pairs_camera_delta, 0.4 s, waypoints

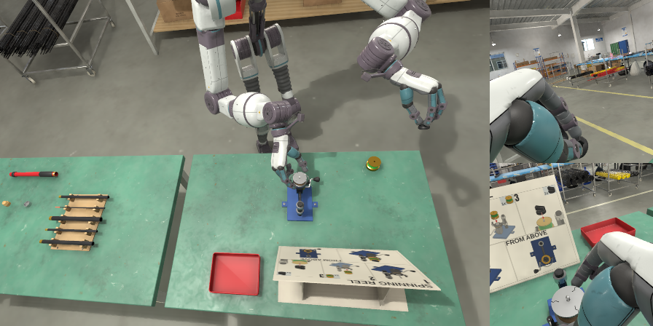R 199 52 1044, 63 67 39, -59 74 -31, 39, tips 22 17 153, 21 99 155, 8 54 93. L 557 -137 872, 35 86 37, -69 -3 72, 4, tips 21 -46 153, 30 -69 155, 6 -73 154. Base. Camera 1098, -16 -49 -86

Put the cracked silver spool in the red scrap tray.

R: position x=+3 y=+4 z=+2 rotation rx=-0.1 ry=+0.1 rz=-0.1 grip=+1 thumb thumb_x=+0 thumb_y=+0 thumb_z=+0 index index_x=+0 index_y=+0 index_z=+0 middle middle_x=+1 middle_y=+0 middle_z=+0 | L: position x=+0 y=+0 z=+0 grip=-4 thumb thumb_x=+3 thumb_y=-17 thumb_z=-6 index index_x=-1 index_y=+14 index_z=-5 middle middle_x=+0 middle_y=+4 middle_z=-1 | base forward=+0 left=+0 turn_left=+0.0
